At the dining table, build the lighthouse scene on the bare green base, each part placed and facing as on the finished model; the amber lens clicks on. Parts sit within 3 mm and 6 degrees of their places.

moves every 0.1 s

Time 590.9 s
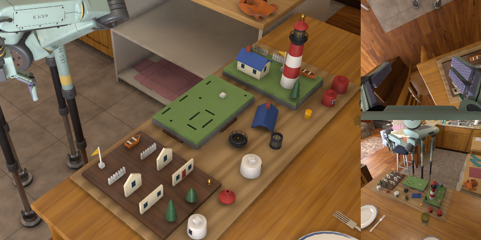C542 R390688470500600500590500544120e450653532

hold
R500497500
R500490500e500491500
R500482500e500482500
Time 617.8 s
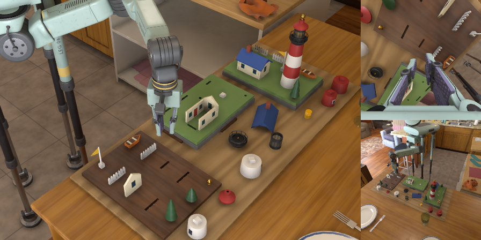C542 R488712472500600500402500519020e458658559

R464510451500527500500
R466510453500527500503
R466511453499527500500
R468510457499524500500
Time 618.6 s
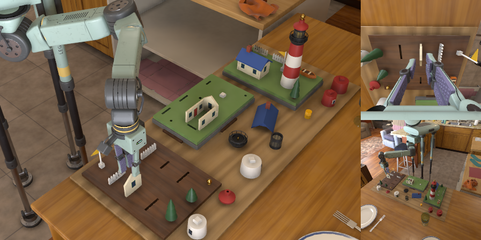C542 R468720445500600501425500566023e459664534

R500500500
hold
R501501500
R500508500
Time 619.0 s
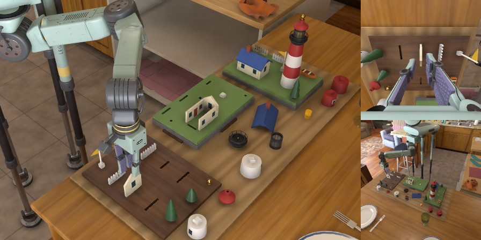C542 R468720445500600500425500566023e460664535

R500517500
R500522500
R500519500
R500512500
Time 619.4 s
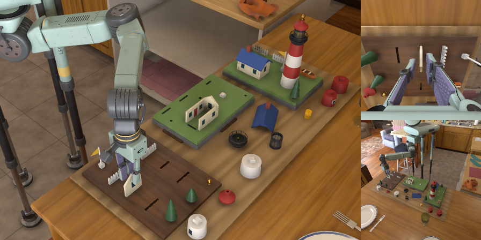C542 R468727445499600500425500566023e461667535

hold
hold
R500499500500500500477
hold
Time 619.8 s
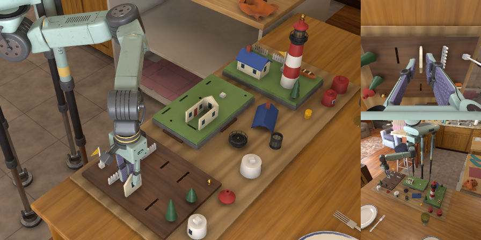C542 R468728445500600500425500566020e461668535

R500500500
hold
hold
hold
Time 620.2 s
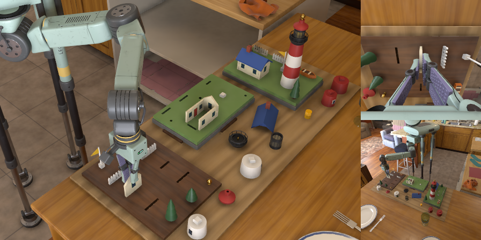C542 R468728445500600500425500566005e461668535

hold
hold
hold
hold
R500492500
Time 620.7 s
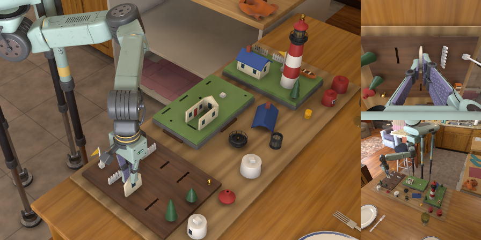C542 R468728445500600500425500566005e461668535

R501485502500498500500
R508481512500491500500
R516484523500483500500
R523488533500475500500
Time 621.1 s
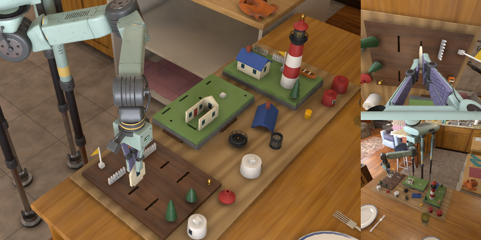C542 R472721451500600500415500553005e460665539

R526492538500469500500
R528494541500466500500
R527495540500467500500
R527496540501467500500
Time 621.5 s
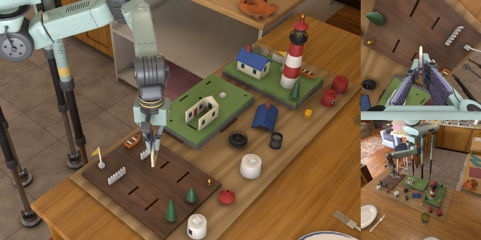C542 R483719467500600499400500509005e460661553

R527496540501467500500
R527496539500467500500
R527496539500467500500
R527496540501467500500
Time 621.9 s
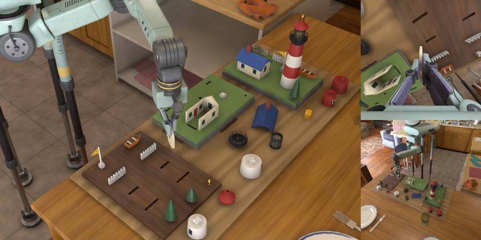C542 R493717481500600499405500469005e457659565

R528497540501467500500
R527498539500468500500
R526500538500470500500
R521506530500480500500
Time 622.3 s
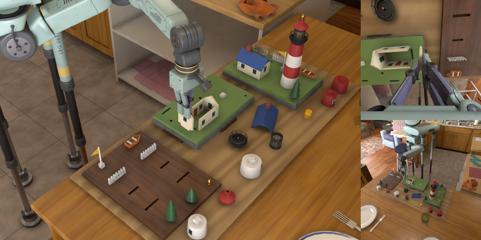C542 R504716497500600500429500430005e454657573

R515511520
R508509509
hold
hold
